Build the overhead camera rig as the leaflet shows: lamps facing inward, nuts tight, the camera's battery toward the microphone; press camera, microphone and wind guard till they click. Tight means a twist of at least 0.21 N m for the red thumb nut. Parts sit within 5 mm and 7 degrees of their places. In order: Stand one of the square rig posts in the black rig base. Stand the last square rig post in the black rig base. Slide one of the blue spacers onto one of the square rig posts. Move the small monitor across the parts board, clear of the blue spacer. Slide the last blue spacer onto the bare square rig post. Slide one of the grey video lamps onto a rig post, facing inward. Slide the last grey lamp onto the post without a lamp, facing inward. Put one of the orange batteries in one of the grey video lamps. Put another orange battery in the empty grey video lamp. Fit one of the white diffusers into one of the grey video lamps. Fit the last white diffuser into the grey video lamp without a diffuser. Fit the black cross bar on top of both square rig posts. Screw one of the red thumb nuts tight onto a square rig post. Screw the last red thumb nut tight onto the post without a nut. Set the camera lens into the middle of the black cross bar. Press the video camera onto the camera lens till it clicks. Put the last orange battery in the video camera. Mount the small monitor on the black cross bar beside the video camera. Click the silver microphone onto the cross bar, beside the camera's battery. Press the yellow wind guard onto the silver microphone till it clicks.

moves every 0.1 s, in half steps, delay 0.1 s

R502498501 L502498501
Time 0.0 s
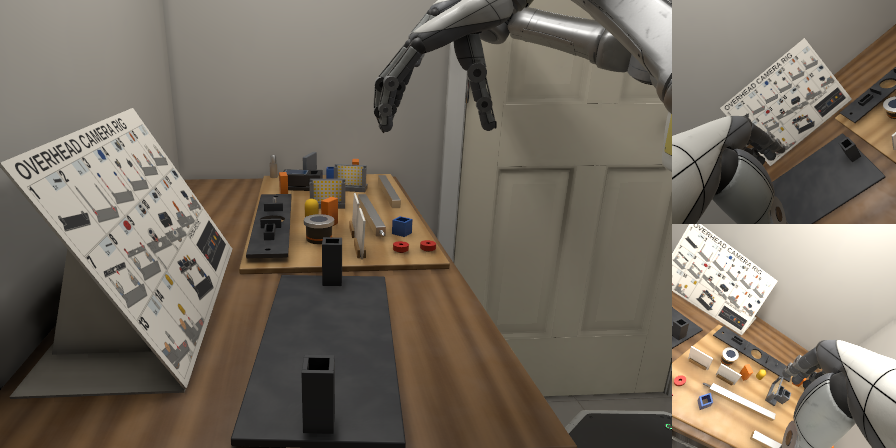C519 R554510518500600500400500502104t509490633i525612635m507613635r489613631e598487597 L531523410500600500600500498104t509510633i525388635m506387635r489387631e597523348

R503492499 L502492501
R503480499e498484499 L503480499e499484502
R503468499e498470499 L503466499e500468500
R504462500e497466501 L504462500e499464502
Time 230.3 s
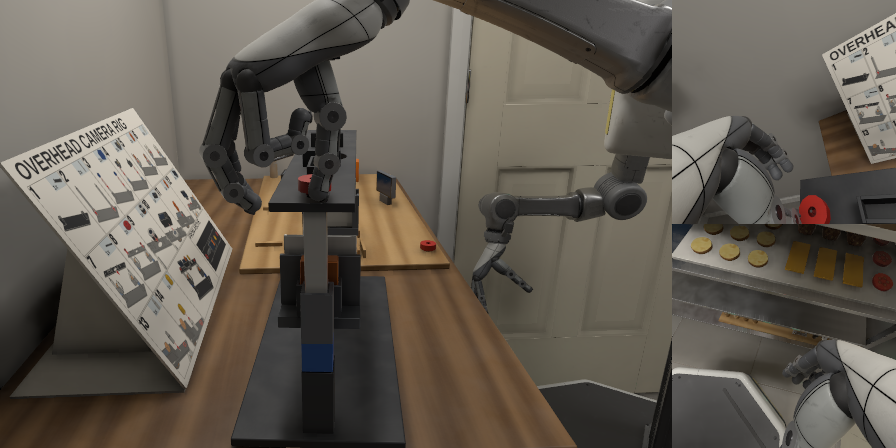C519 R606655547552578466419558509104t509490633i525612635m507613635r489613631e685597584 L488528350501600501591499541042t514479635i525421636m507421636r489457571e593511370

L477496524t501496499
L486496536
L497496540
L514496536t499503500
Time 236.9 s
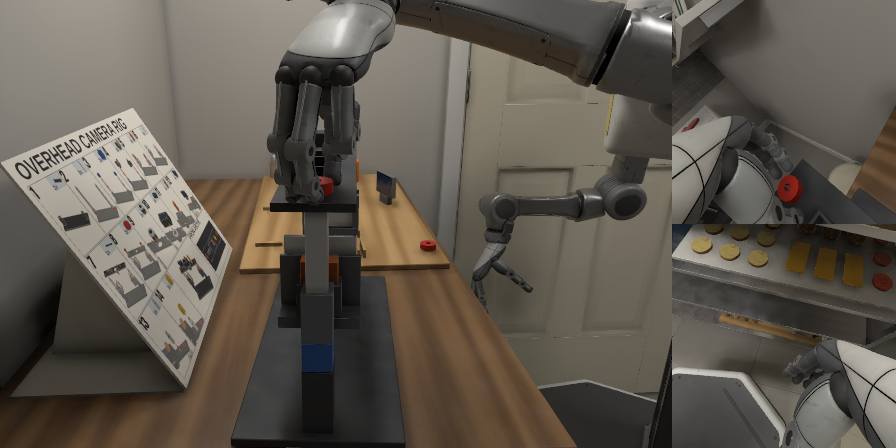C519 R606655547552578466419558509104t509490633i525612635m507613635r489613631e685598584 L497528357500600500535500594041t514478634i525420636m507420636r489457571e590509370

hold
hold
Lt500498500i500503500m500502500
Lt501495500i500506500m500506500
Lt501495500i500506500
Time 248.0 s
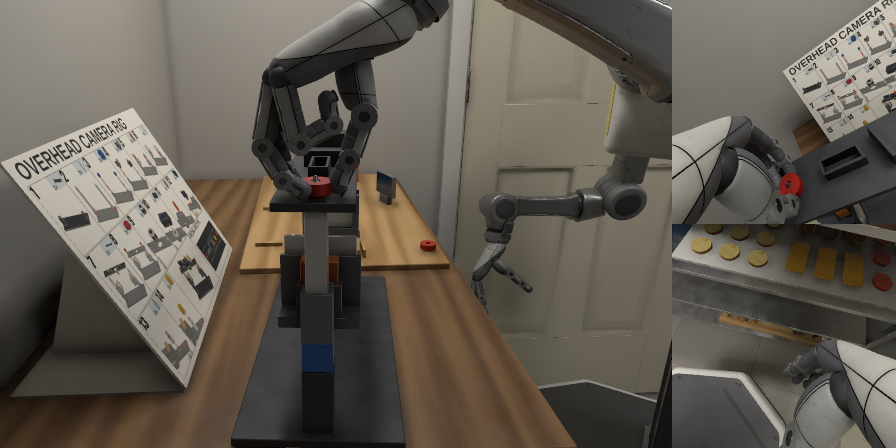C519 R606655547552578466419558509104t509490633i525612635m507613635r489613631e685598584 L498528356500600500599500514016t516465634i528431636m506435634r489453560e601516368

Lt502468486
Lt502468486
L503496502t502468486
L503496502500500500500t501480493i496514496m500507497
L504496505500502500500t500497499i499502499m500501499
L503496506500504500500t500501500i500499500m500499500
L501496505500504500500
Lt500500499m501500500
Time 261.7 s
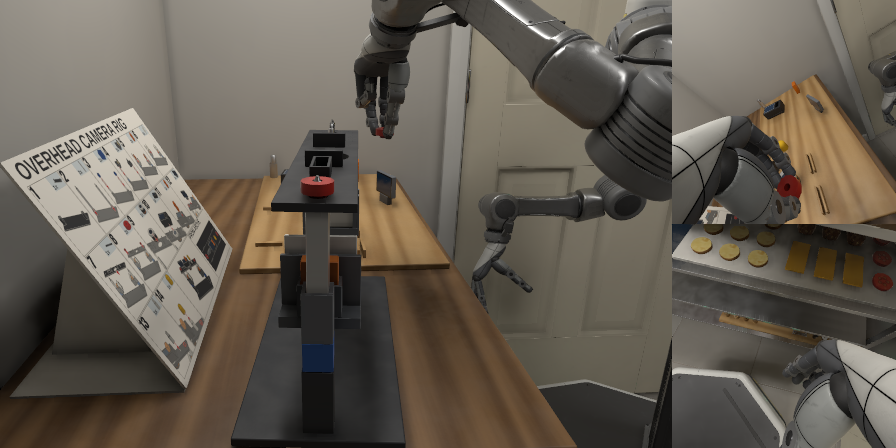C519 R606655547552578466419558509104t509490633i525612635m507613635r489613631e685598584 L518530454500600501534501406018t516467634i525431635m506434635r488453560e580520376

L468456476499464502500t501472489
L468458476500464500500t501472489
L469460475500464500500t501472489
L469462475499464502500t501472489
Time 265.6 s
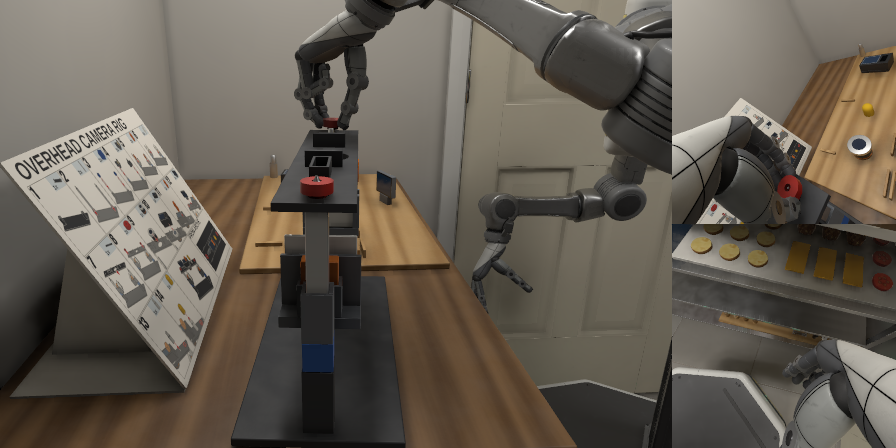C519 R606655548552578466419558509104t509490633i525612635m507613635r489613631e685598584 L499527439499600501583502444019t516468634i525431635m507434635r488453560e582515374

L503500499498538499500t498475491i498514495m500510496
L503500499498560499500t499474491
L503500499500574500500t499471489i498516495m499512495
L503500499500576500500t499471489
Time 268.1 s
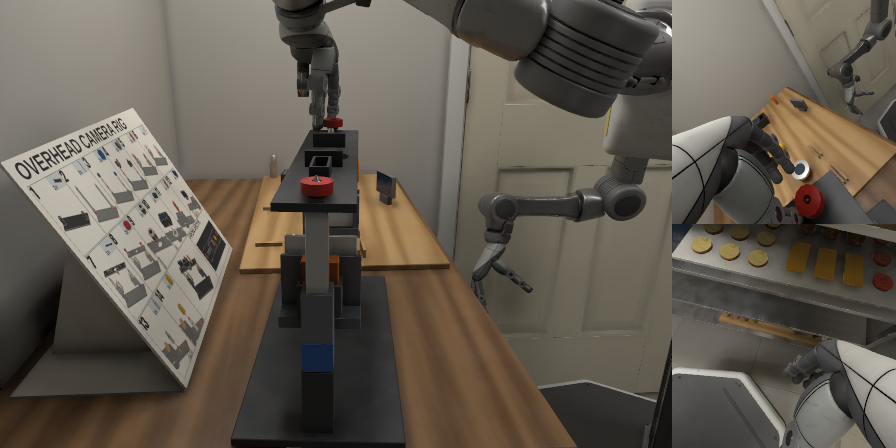C519 R606655548552578466419558509104t509490633i525612635m507613635r489613631e685598584 L495528448501600500494500400039t514478634i526422635m506423635r489455565e563502385

L516496524501472503500r500501506
L525498517502472501500r500500504
L531498507502472501500
L534498494502470501500
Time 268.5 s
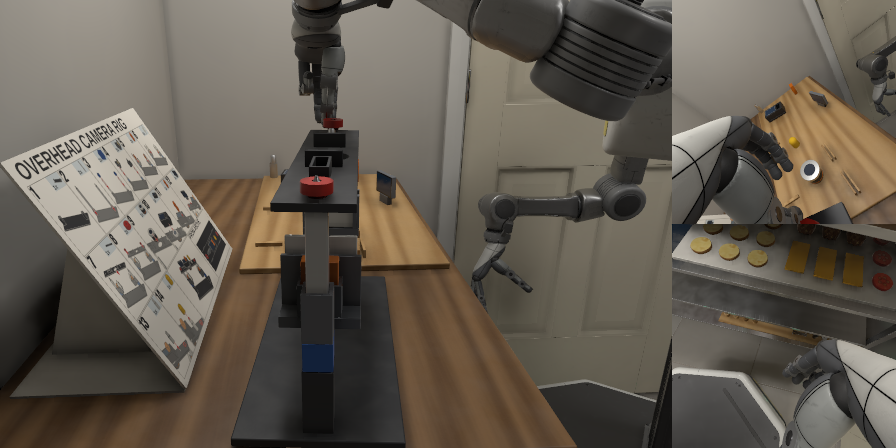C519 R606655548552578466419558509104t509490633i525612635m507613635r489613631e685598584 L498528452500600500514500401038t514475633i526421635m507421635r489456571e568505381

L526500483500472500500
L515500474500472500500t499504501
L502500469500472500500t499505501
L491500467500472500500t499504501
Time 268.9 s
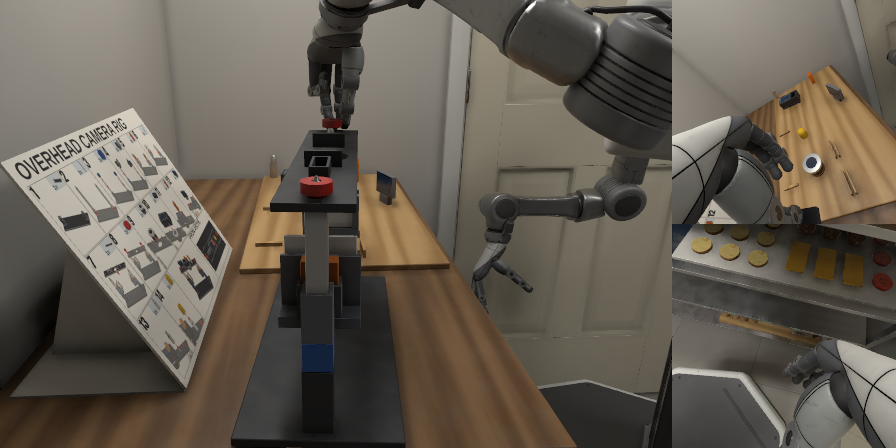C519 R606655547552578466419558509104t509490633i525612635m507613635r489613631e685598584 L502528447500600500535500406038t514475634i526421635m507421635r489456571e574511378

L482498471500472500500t499505501
L471498474500472500500t499505501
L463500483500474500500
L462498494499474502500
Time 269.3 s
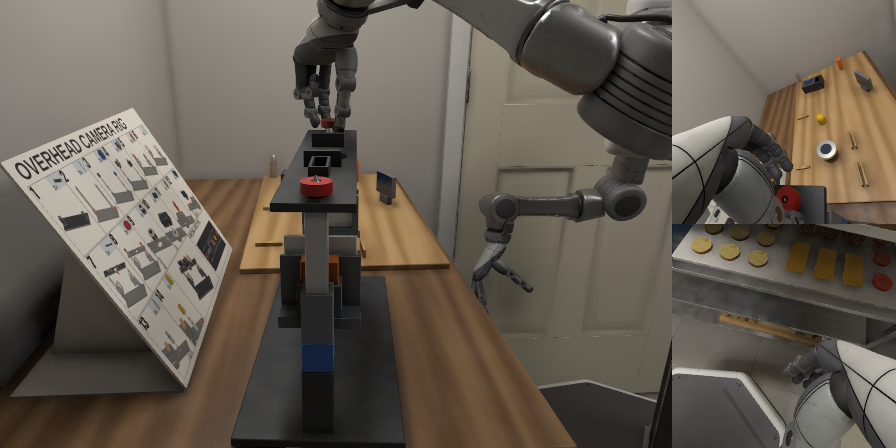C519 R606655547552578466419558509104t509490633i525612635m507613635r489613631e685598584 L496528441501600500554500416044t513482635i526421635m507421635r489456571e576511377

L469496505499474502500t500498500
L478496515499474502500t501497499
L484496523499472502500t501496499e495470501
L493496528501472503500t501496499
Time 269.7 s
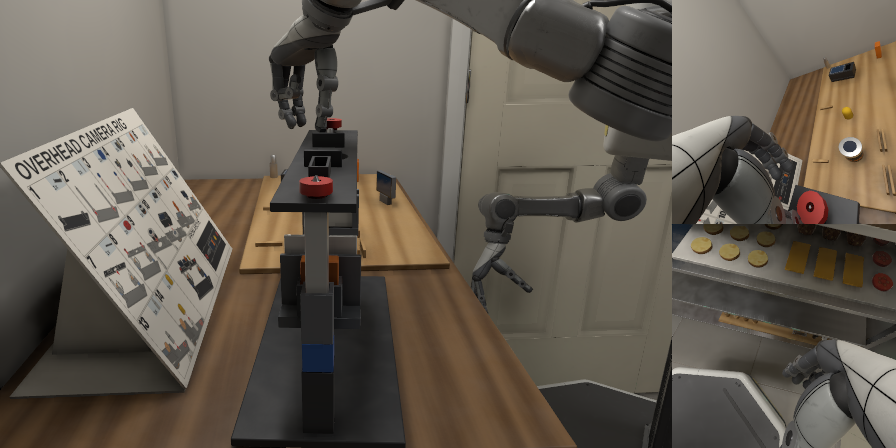C519 R606655547552578466419558509104t509490633i525612635m507613635r489613631e685598584 L489528443501600500571499429044t513481634i526421635m507421635r489456571e574506378

L504496528501474503500t501495500
L517496526501472503500t501495500
L527498518500472500500
L533500508500472500500t500502500
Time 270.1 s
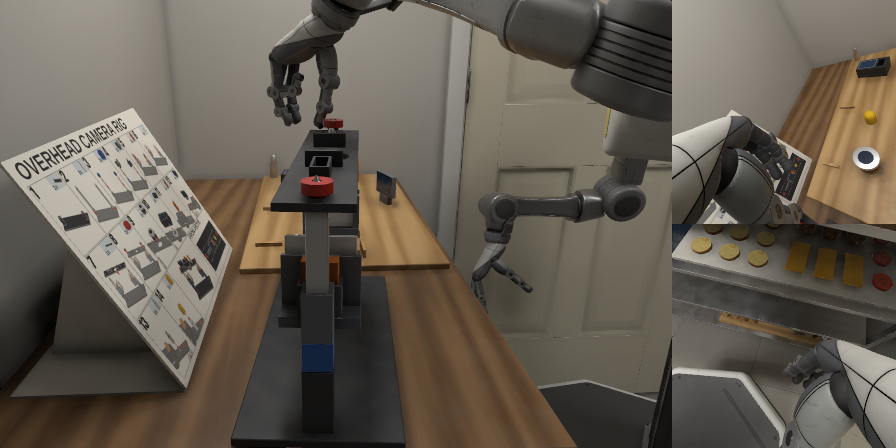C519 R606655548552578466419558509104t509490633i525612635m507613635r489613631e685599584 L491528448500600500584500445036t515474634i526421635m507421635r489456571e574504377

L529500494500472500500
L526500483500472500500t499504500
L520498474500474500500t499506501
L513498466500474500500
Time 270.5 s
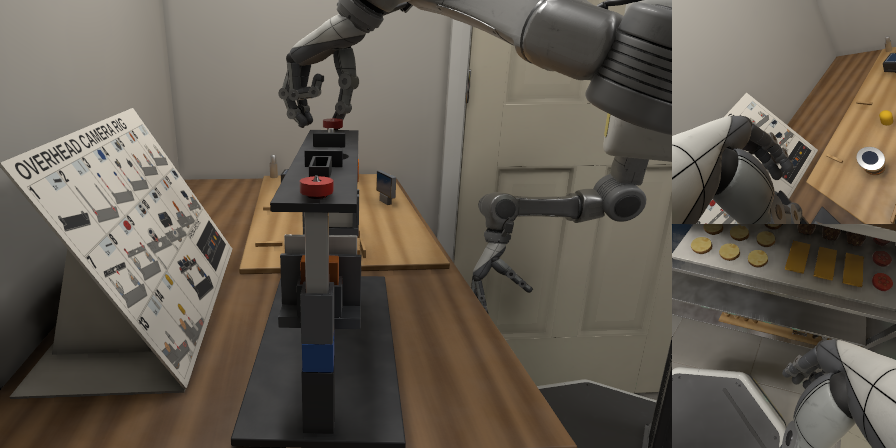C519 R606655548552578466419558509104t509490633i525612635m507613635r489613631e685599584 L496528446500600500593500464036t515473633i526421635m507421635r489456571e578508376

L503498460498474499500t499507501
L490498454498474499500t499506501
L480500463500474500500
L475498476499474502500t500499500
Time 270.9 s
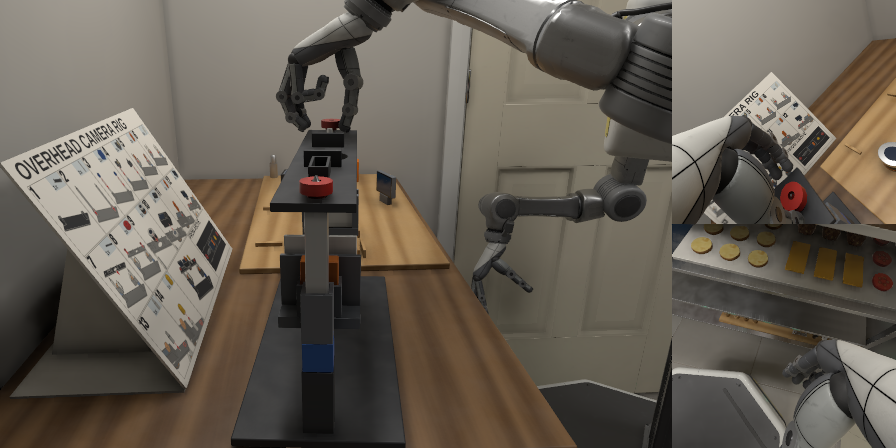C519 R606655547552578466419558509104t509490633i525612635m507613635r489613631e685599584 L494528437500600501599500484044t513481635i526421635m507421635r489456571e580509375

L473496491497472501500t501497499
L474496501497472501500t501495499
L479496508499474502500
L483498518500474500500t501495500e479450513
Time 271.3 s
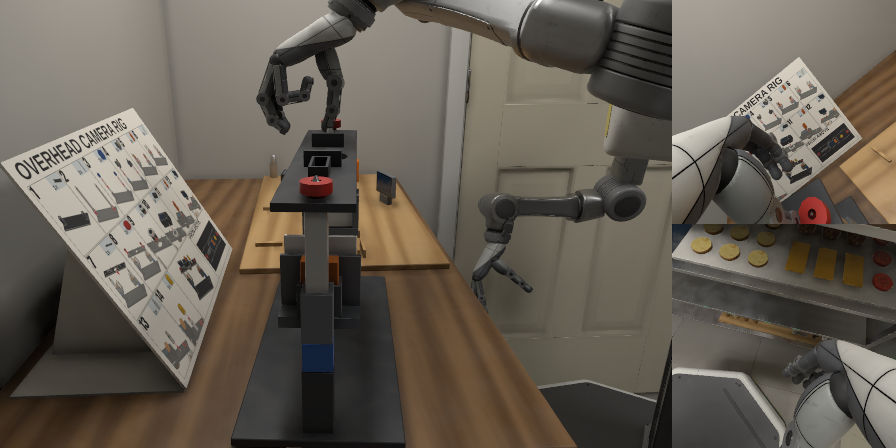C519 R606655547552578466419558509104t509490633i525612635m507613635r489613631e685599584 L488528435500600500600500505042t514480634i526421635m507421635r489456571e576502377

L491496527500472500500t501495500
L504496533499472502500
L518498529499474502500
L527498518499476502500t500502500
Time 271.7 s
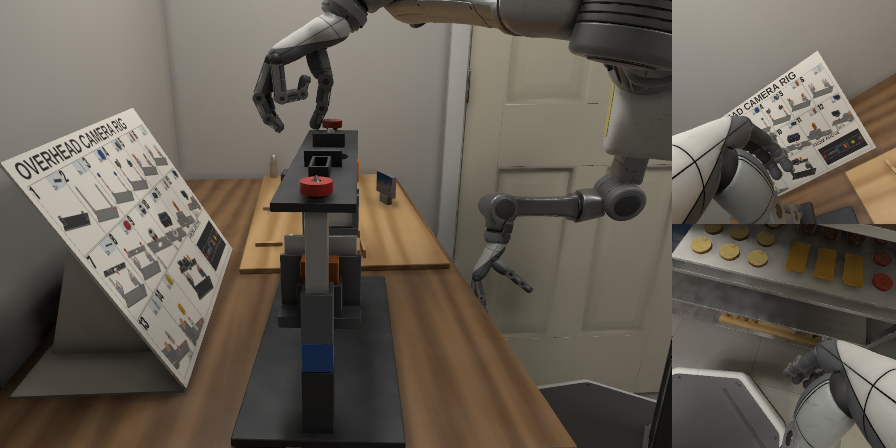C519 R606655548552578466419558509104t509490633i525612635m507613635r489613631e685598584 L488528441500600500597500525036t515474634i526421635m507421635r489456571e571492380

L531498507500482500500t499503500
L536498498t499504500
L535498488
L530498476t499506501
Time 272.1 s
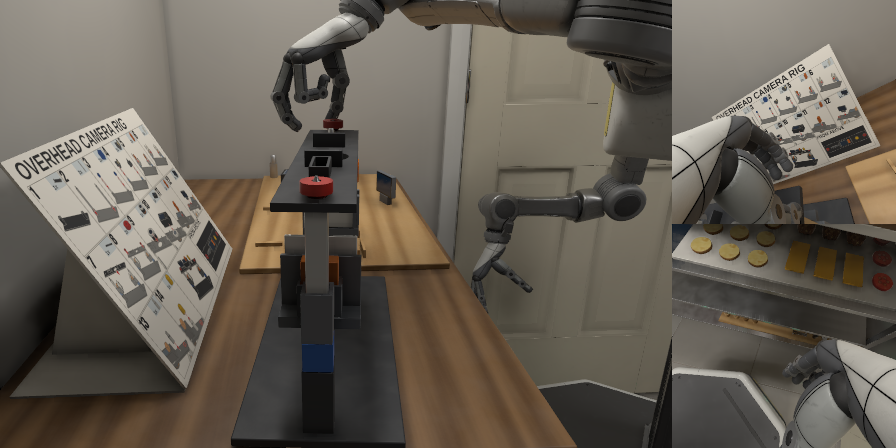C519 R606655548552578466419558509104t509490633i525612635m507613635r489613631e685598584 L494528442499600500594501533036t515474633i526421635m507421635r489456571e572494379

L520500463t499506501
L505500456
L488498465t500498500
L475498479t500497500
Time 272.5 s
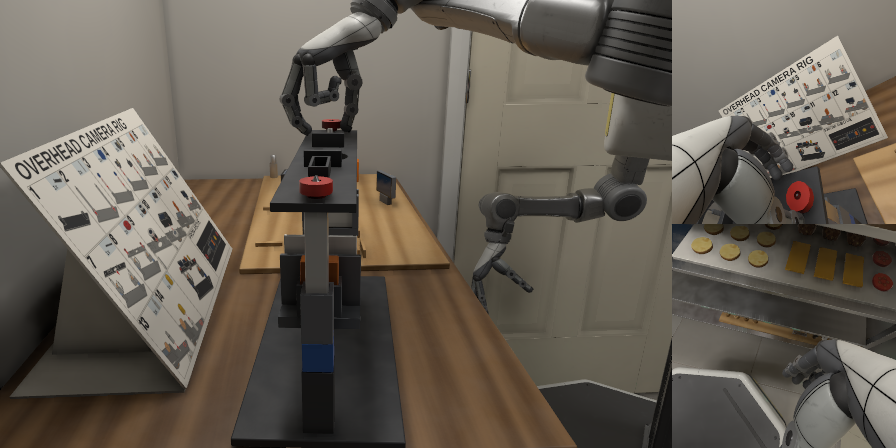C519 R606655547552578466419558509104t509490633i525612635m507613635r489613631e685598584 L495528433500600500594500533044t513481635i526421635m507421635r489456571e576502377

L471496494t501496499
L471496506
L474496520t501495499e484458511
L480496530t501495500
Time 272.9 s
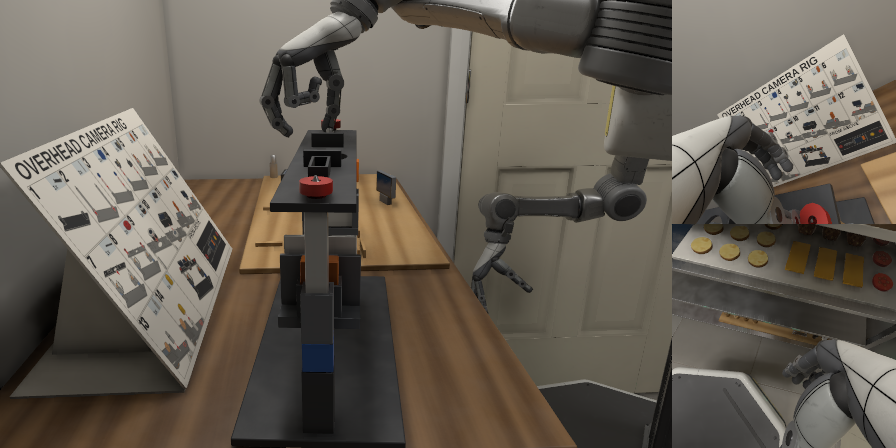C519 R606655547552578466419558509104t509490633i525612635m507613635r489613631e685598584 L488528433501600500595500532039t514477634i526421635m507421635r489456571e573496378

L494498538
L509498540t500501501
L522496529t500502500
L531496518t499504500
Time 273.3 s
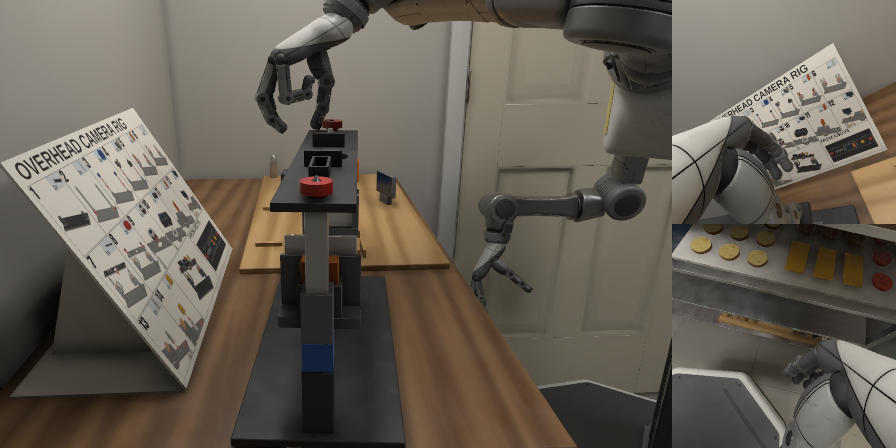C519 R606655548552578466419558509104t509490633i525612635m507613635r489613631e685598584 L489528441500600499595500533036t515474634i526421635m507421635r489456571e570490381

L536498502
L536498491t499505501
L531500479t499506501
L523500465t499506501
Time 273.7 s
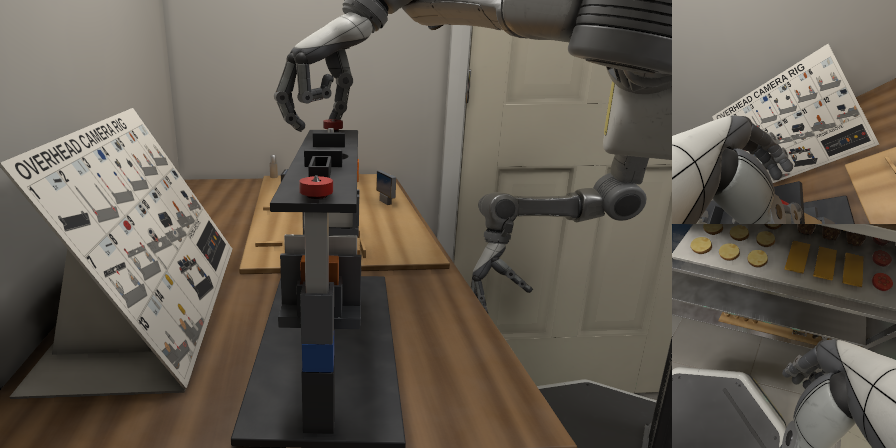C519 R606655548552578465419558509104t509490633i525612635m507613635r489613631e685598584 L495528441500600500594500533041t514478634i526421635m507421635r489456571e573496379

L507500456
L490500462
L479498476t500497500
L473496491t501496500
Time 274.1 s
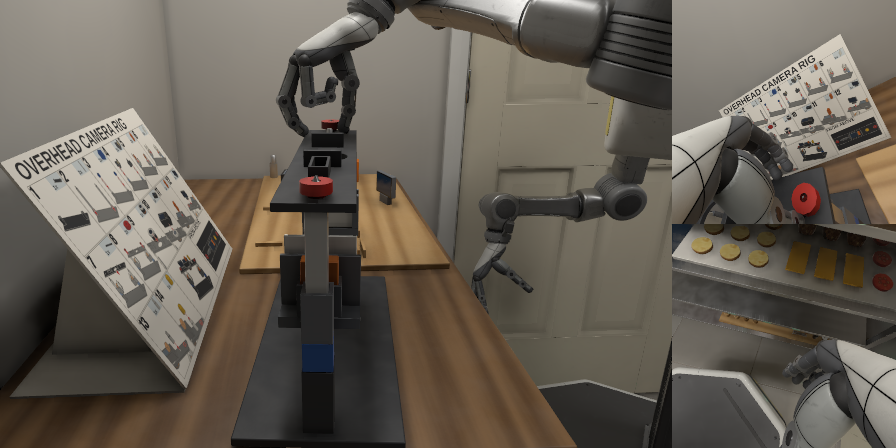C519 R606655547552578466419558509104t509490633i525612635m507613635r489613631e685598584 L494528433500600500594500533043t513481635i526421635m507421635r489456571e576502377

L470496503
L472496516t501495499
L479498527t501494499
L491498539
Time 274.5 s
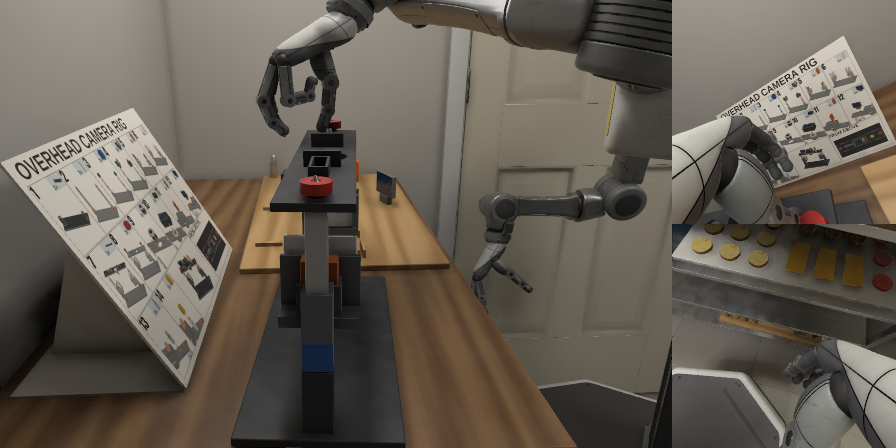C519 R606655547552578466419558509104t509490633i525612635m507613635r489613631e685598584 L487528435501600500595499532037t514475634i526421635m507421635r489456571e572495379

L506496541
L520496533t500502500e497476505
L531498518t499503500
L536498505
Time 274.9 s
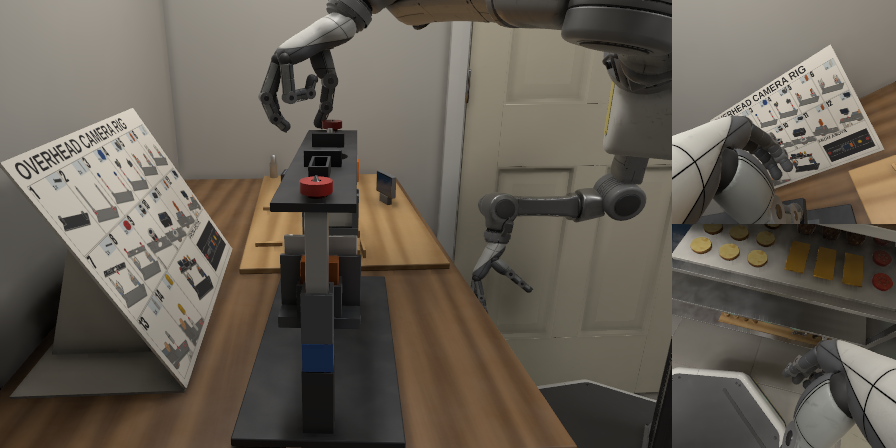C519 R606655548552578466419558509104t509490633i525612635m507613635r489613631e685598584 L490528442500600499595500533036t515474633i526421635m507421635r489456571e570491381

L538498494t499505501
L541498482t499506501
L533498480t499507501
hold
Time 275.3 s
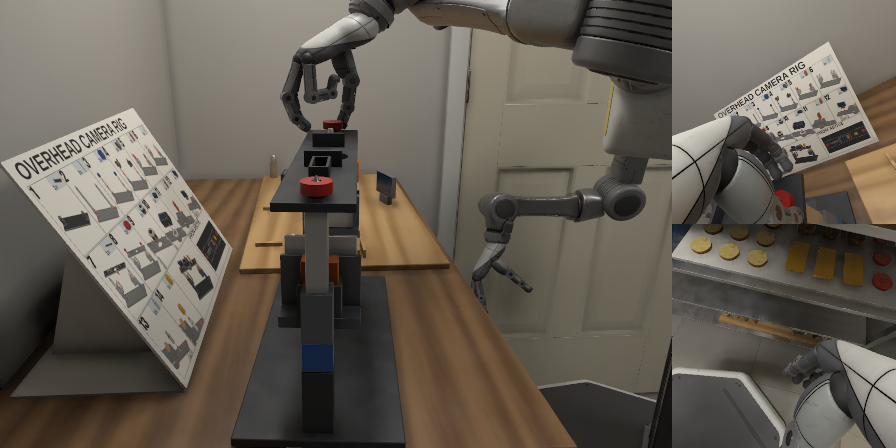C519 R606655548552578466419558509104t509490633i525612635m507613635r489613631e685598584 L497528440500600500594500533041t514479634i526421635m507421635r489456571e574499378

L504500498t500500501
Lt500498500
hold
Lt500498499
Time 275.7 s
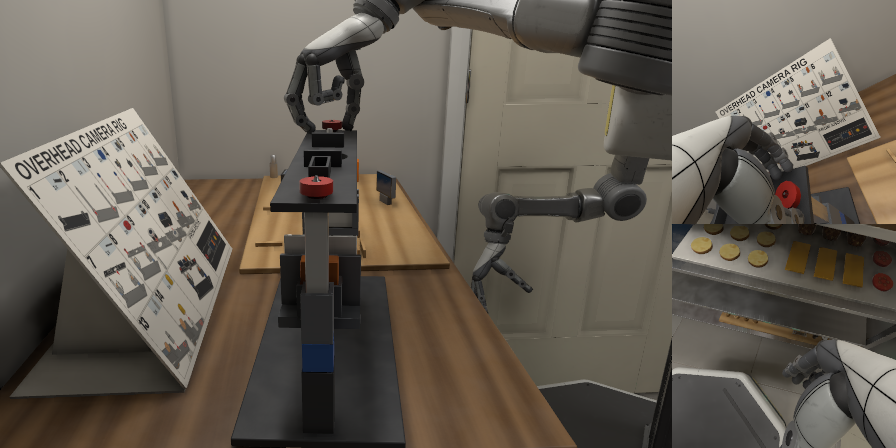C519 R606655548552578466419558509104t509490633i525612635m507613635r489613631e685598584 L497528439500600500595500533040t514478634i526421635m507421635r489456571e574499378

hold
L504496489
L506496471
L493498464
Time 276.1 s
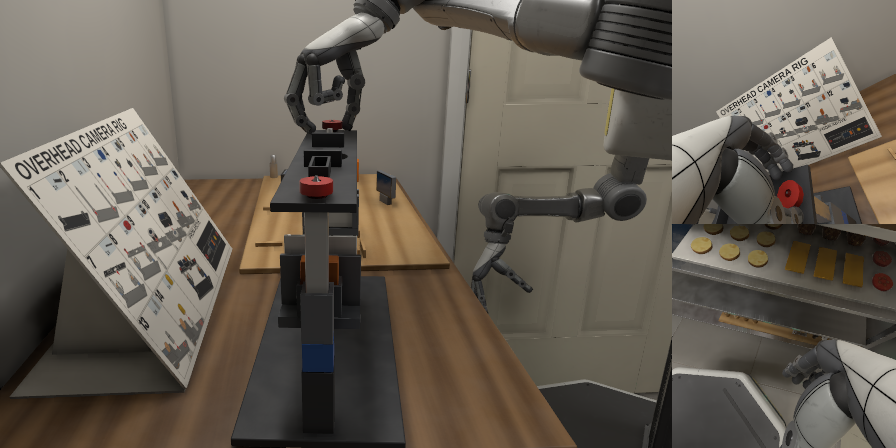C519 R606655548552578466419558509104t509490633i525612635m507613635r489613631e685598584 L498528436500600500595500533040t514478634i526421635m507421635r489456571e576502377

L475498471
L466498487
L466498499
L471496511
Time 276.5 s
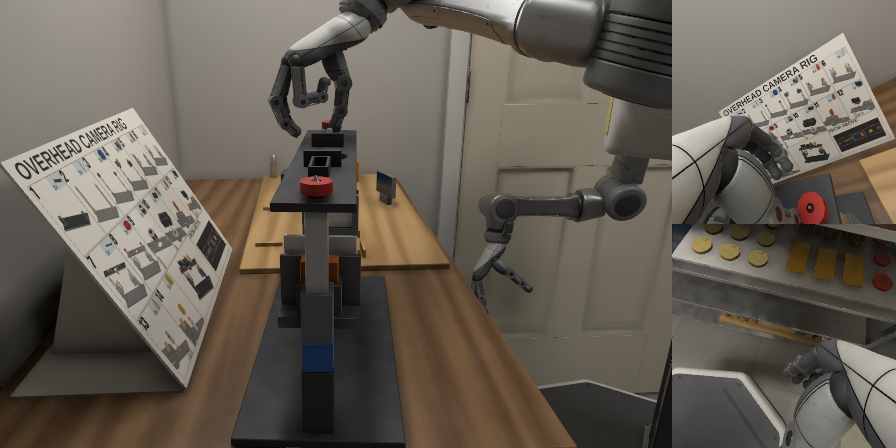C519 R606655547552578466419558509104t509490633i525612635m507613635r489613631e685598584 L491528432501600500595499533041t514479634i526421635m507421635r489456571e575500377

L478496522t500498500
L486496531
L497498537
L512498535
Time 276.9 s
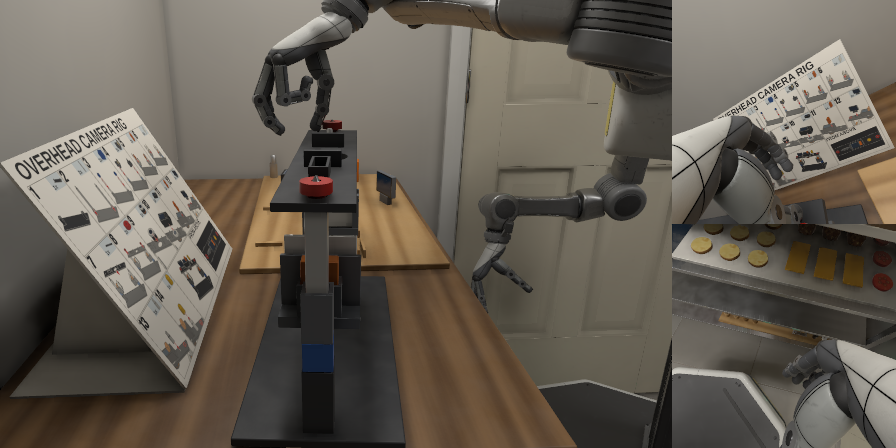C519 R606655547552578466419558509104t509490633i525612635m507613635r489613631e685598584 L487528438501600499595500532037t514475634i526421635m507421635r489456571e570493381

L523498528
L532498516t499503501
L536498505t499505501e510514492
L535498492t499505501e513524489
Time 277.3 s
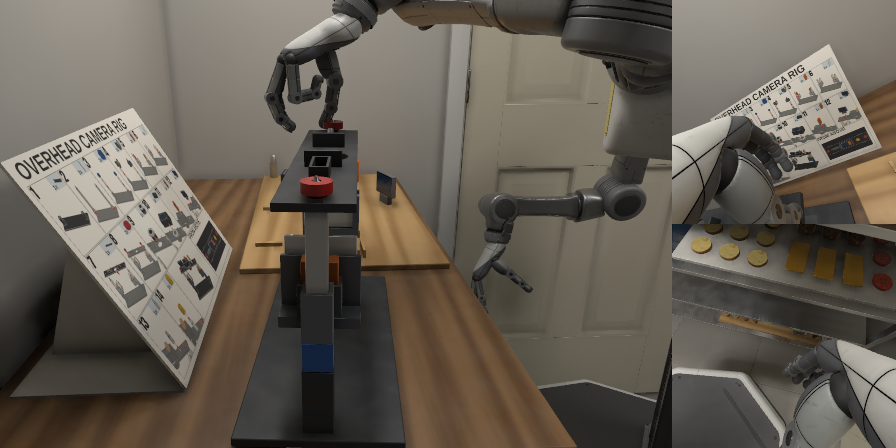C519 R606655548552578466419558509104t509490633i525612635m507613635r489613631e685598584 L492528442500600500594500533035t515473634i526421635m507421635r489456571e571493380

L531498479t499507501e517534487
L522498467t499508501e522536483
L511498458
L496500463
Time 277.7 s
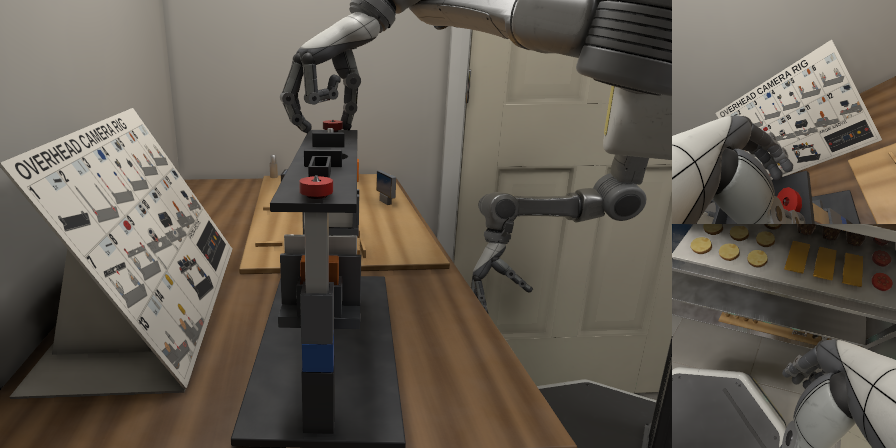C519 R606655547552578466419558509104t509490633i525612635m507613635r489613631e685598584 L496528436500600500594500533045t513483635i526421635m507421635r489456571e575501377

L483500474t501497499
L476498486t501496499
L472496497t501495499
L472496509t501495499
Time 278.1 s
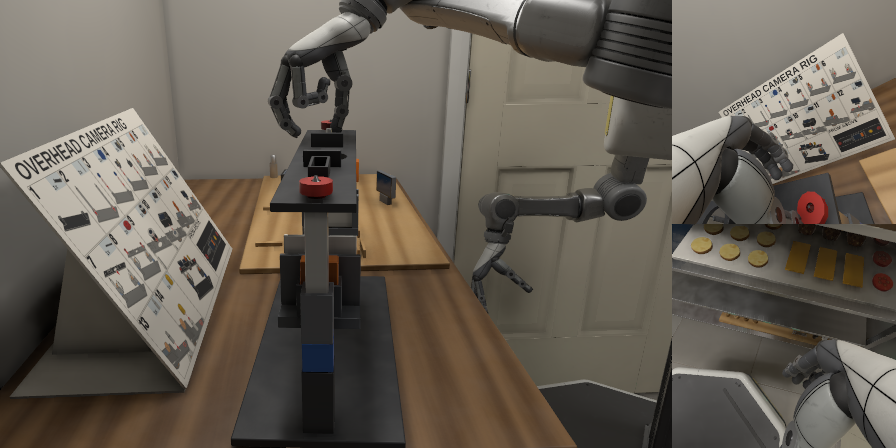C519 R606655547552578466419558509104t509490633i525612635m507613635r489613631e685598584 L491528432501600500595499533044t513481634i526421635m507421635r489456571e575500377

L476496521t501494499
L486498531t501495500
L497498537
L509496536
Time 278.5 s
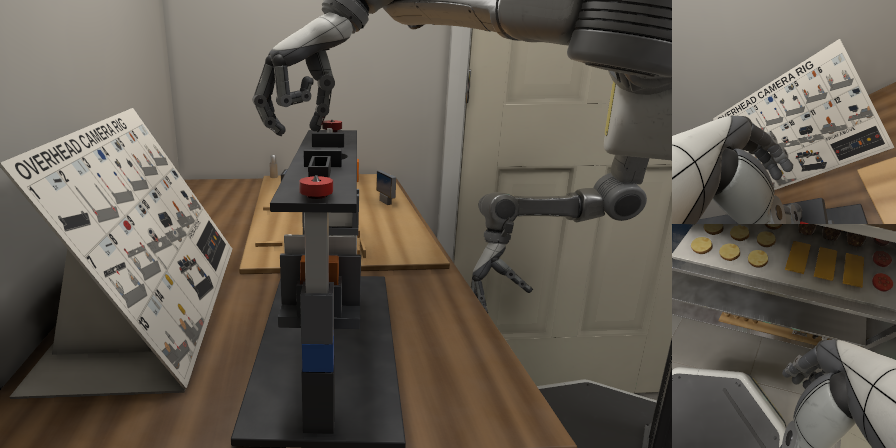C519 R606655548552578466419558509104t509490633i525612635m507613635r489613631e685598584 L487528438501600499595500532036t515474634i526421635m507421635r489456571e571493380

L522496529t500502500
L530498515t499503500
L535498504
L536498491t499506501
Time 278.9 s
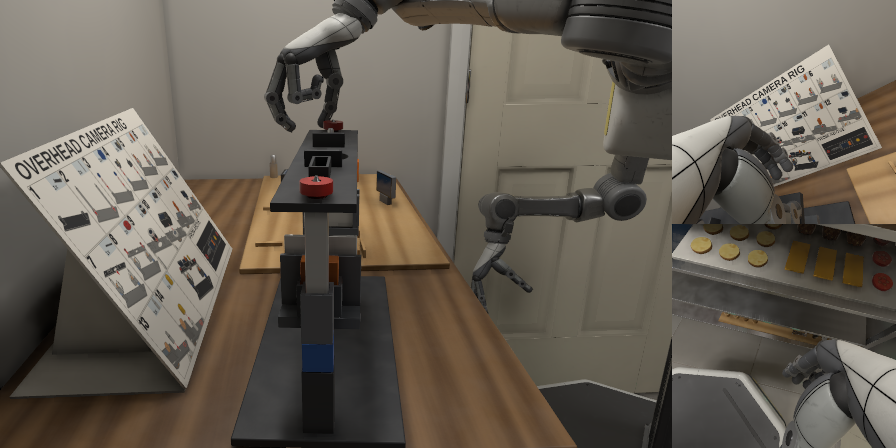C519 R606655548552578466419558509104t509490633i525612635m507613635r489613631e685598584 L493528442500600500595500533034t515472633i526421635m507421635r489456571e571494380

L531498479t499508501
L522498467t498509501
L512500456t499505501
L495500460
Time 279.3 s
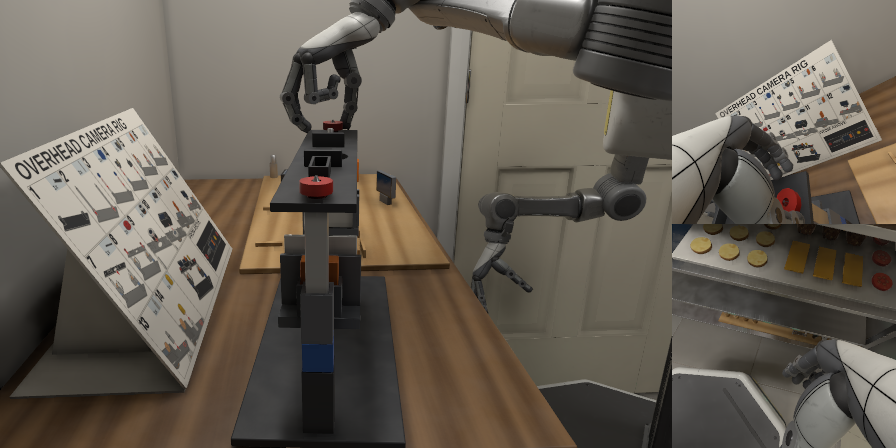C519 R606655547552578466419558509104t509490633i525612635m507613635r489613631e685598584 L496528436500600500594500533045t513483634i526421635m507421635r489456571e575502377

L481500473t501497500
L475498488t501496500
L472496497t501495499e494476503
L474496508t501494499
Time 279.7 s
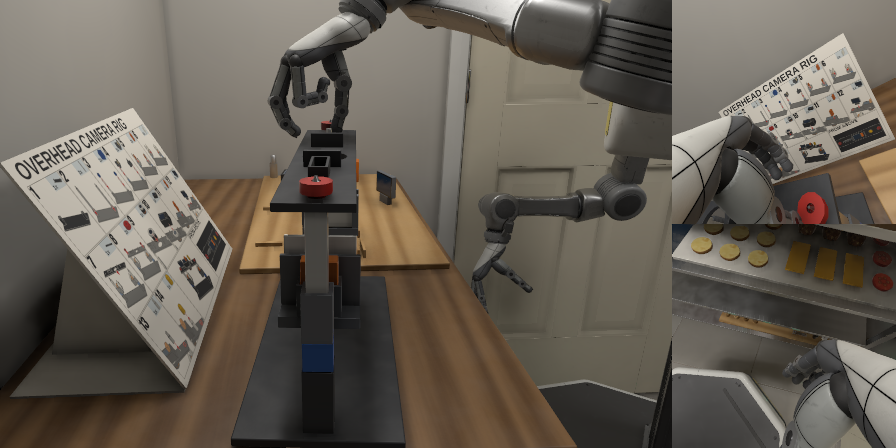C519 R606655547552578466419558509104t509490633i525612635m507613635r489613631e685598584 L491528432501600500595500533044t513482635i526421635m507421635r489456571e574501377

L476498521t501493499
L485496530t501495500
L497498537
L512498535t500501500
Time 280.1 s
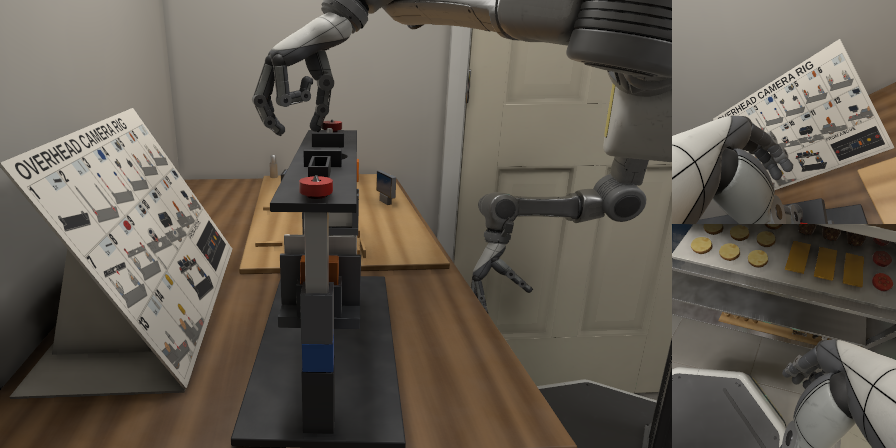C519 R606655548552578466419558509104t509490633i525612635m507613635r489613631e685599584 L487528438501600499595500533036t515474634i526421635m507421635r489456571e571493381

L522496527t500503500
L530496515t499504500
L535498504
L539498493t499507501
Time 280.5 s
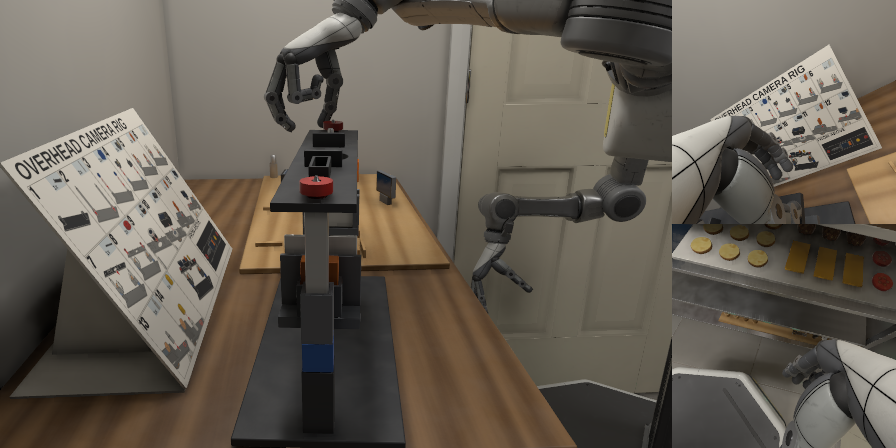C519 R606655548552578466419558509104t509490633i525612635m507613635r489613631e685599584 L493528442500600500595500533035t515472633i526421635m507421635r489456571e571494380

L541498482t499508501
L531500479t498509501
L516500484
Lt500499500
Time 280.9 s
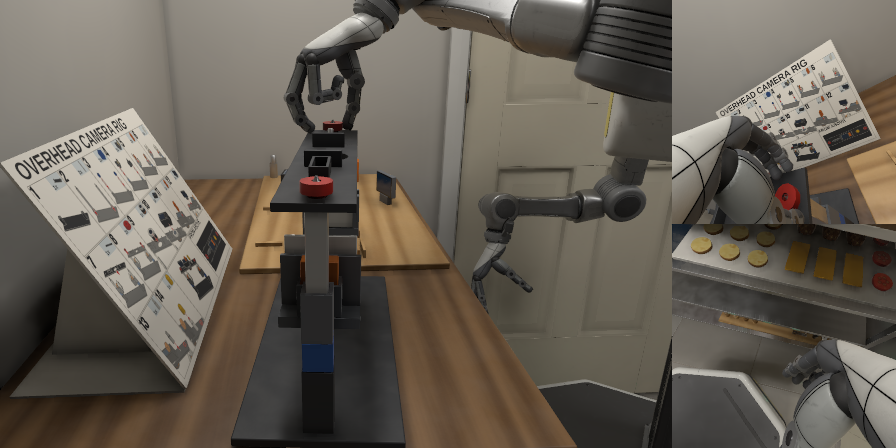C519 R606655547552578466419558509104t509490633i525612635m507613635r489613631e685599584 L498528439500600500594500533043t513481634i526421635m507421635r489456571e574501378

Lt500497500
hold
Lt500498500
Lt500499500i500499500m500499500
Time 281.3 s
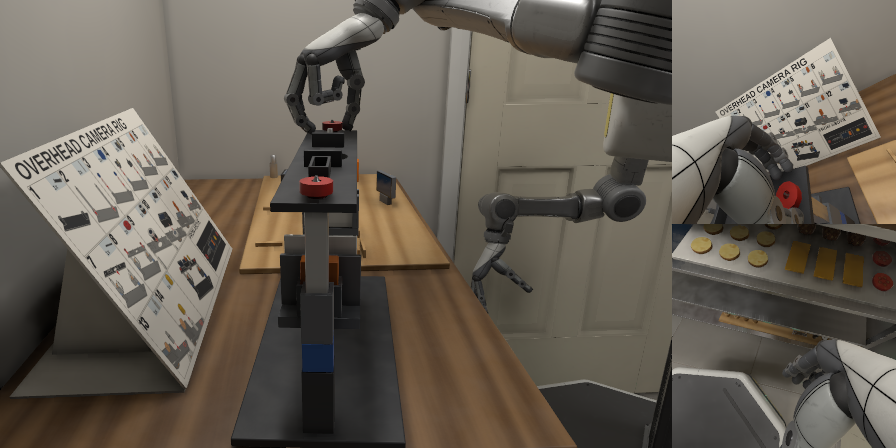C519 R606655548552578466419558509104t509490633i525612635m507613635r489613631e685599584 L498528439500600500595500533040t514478634i526421635m507421635r489456571e574501378

L506498501500496500500t500501500
L508498502500490500500t500501500
L510498503500482500500
L510498503500470500500
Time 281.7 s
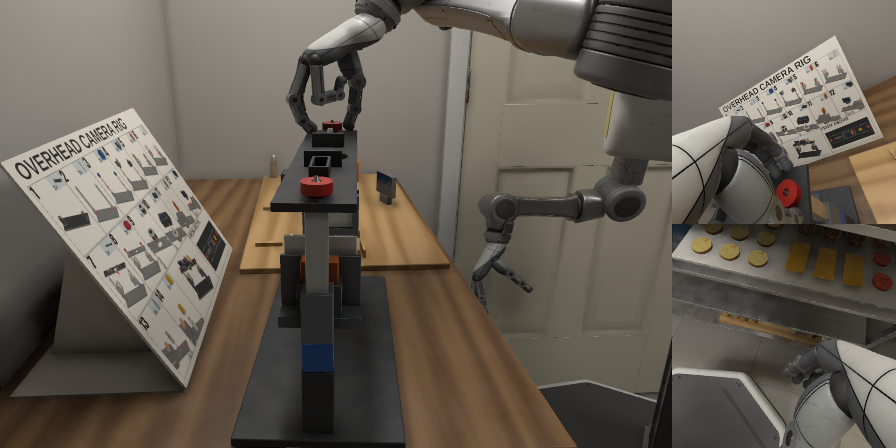C519 R606655547552578466419558509104t509490633i525612635m507613635r489613631e685599584 L499528439500600500590500543042t514478634i526420635m507420635r489456571e573499378

L505498503500450500500e475432523
L503498502500430500500
L502498501500422500500
L503496499500430500500
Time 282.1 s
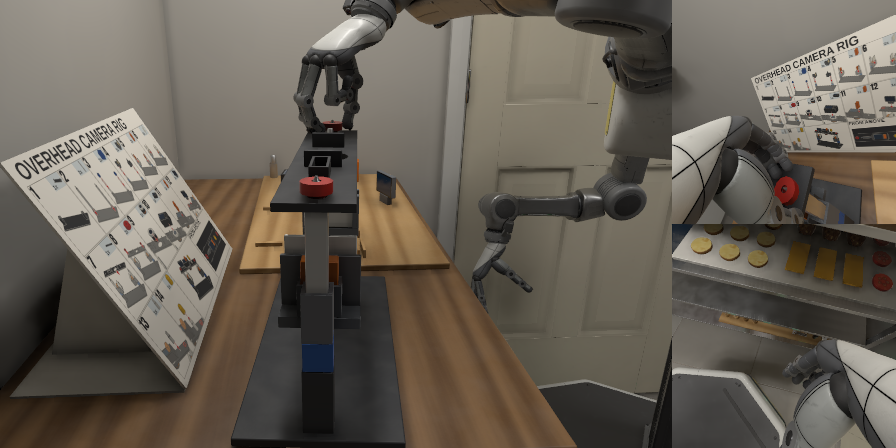C519 R606655548552578466419558509104t509490633i525612635m507613635r489613631e685598584 L499528440500600500558500582042t514478634i526421635m507420635r489456571e567479386

L505496499500462500500
L504496500499494502500
L503498499500506500500
hold
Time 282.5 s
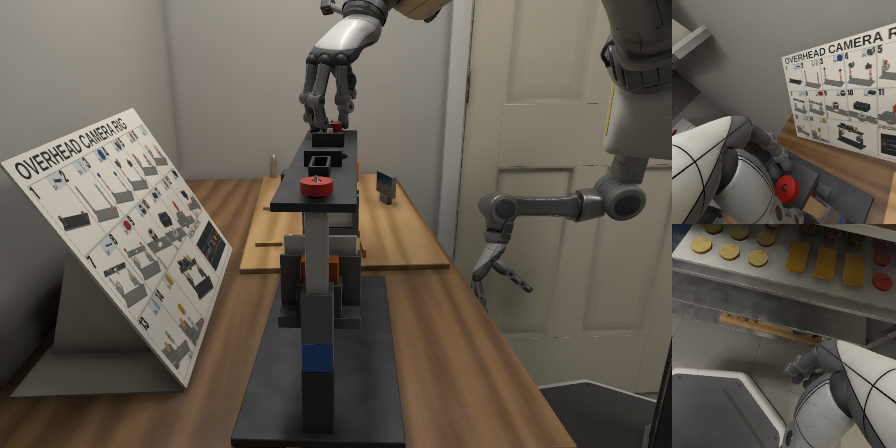C519 R606655547552578466419558509104t509490633i525612635m507613635r489613631e685598584 L499528439500600500551500586042t514478634i526420635m507420635r489456571e566472390

hold
hold
Lt500498500i500501500m500502500
Lt501495500i500504500m500505500
Lt501495500
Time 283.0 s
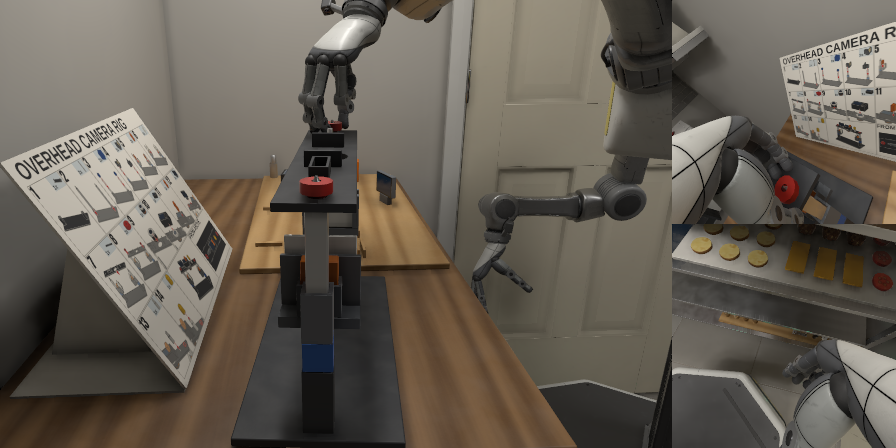C519 R606655548552578466419558509104t509490633i525612635m507613635r489613631e685598584 L499528440500600500551500586040t514477634i526421635m507421635r489456571e566472390

Lt501495500i500504500m500505500
Lt501496500i500504500m500505500
Lt501496500i500504500
Lt501496500i500504500m500505500
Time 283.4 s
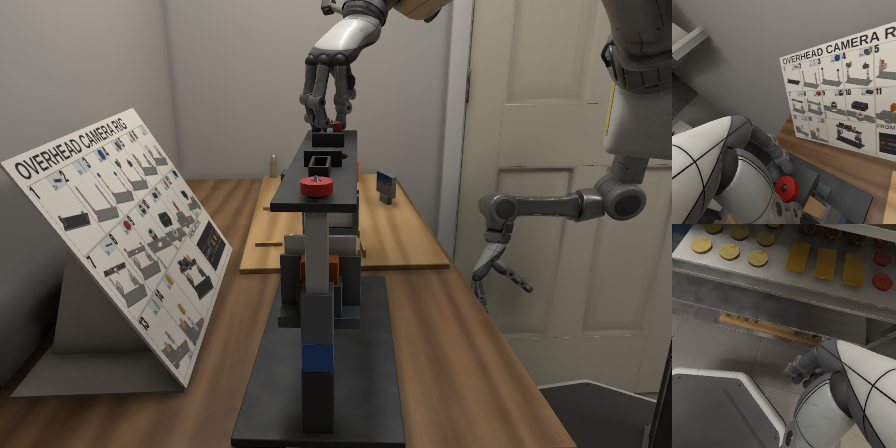C519 R606655547552578466419558509104t509490633i525612635m507613635r489613631e685598584 L499528440500600500551500586028t515471634i526426635m507428635r489456571e566472390

Lt501496500i500504500m500499500
Lt501496500i500504500m500499500
Lt500501500i500504500
Li500504500
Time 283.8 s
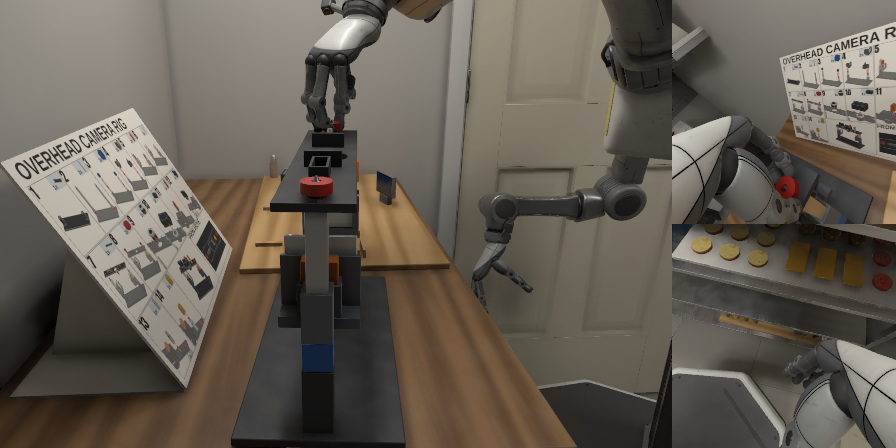C519 R606655547552578466419558509104t509490633i525612635m507613635r489613631e685598584 L499528440500600500551500586023t515468634i526431635m507428635r489456571e566472390

Lt501491498i499503499m500504499
Lt502477493i498508497m499510496r500500497
Lt504466486i498514494m499516493
Lt504467486i498516494m499516493r500500497
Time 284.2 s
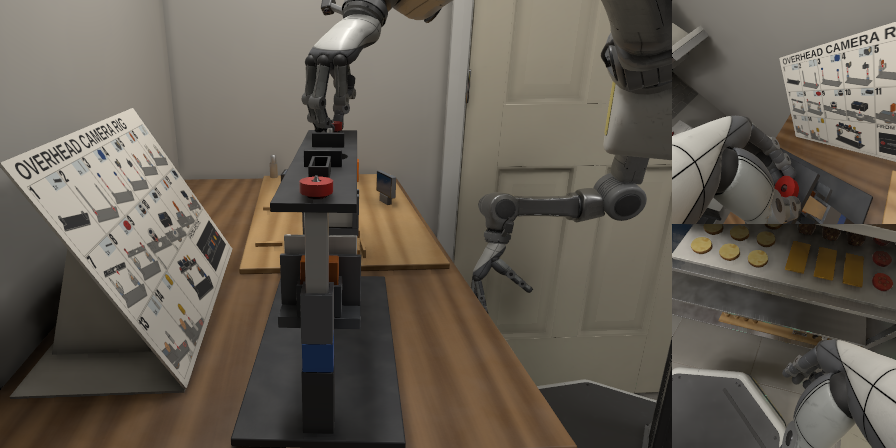C519 R606655548552578466419558509104t509490633i525612635m507613635r489613631e685598584 L499528440500600500551500586019t516466634i525433635m506429635r489456569e566472390

L503496499499506502500t503468486m500516493r500500497
L504496498499516502500t503468486r500500497
L504496498500538500500t503468486r500500497
L503496499500556500500t503468486r500499497e520590458
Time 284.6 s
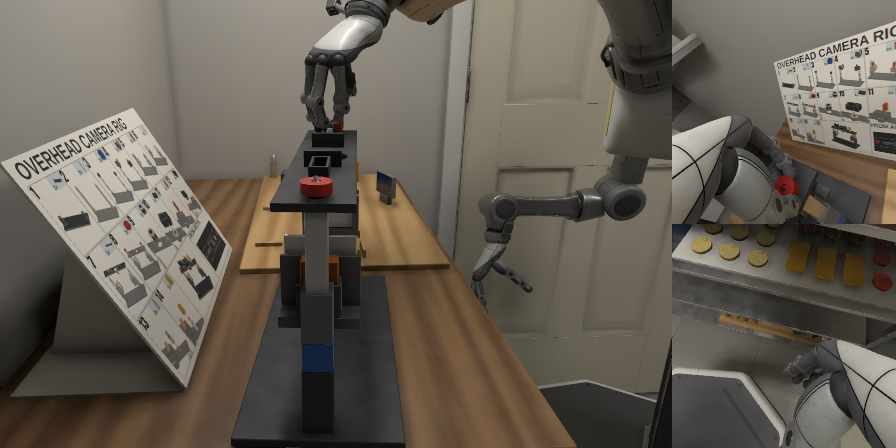C519 R606655548552578466419558509104t509490633i525612635m507613635r489613631e685598584 L499528440500600500563500577018t516465634i526433635m507429635r489456565e567480386

L503496499500564500500t503468486r500499497
L504496498500566500500t503468486r500499497
L503496499499566502500t503468486r500499498
L503496499499566502500t503468486e532572477
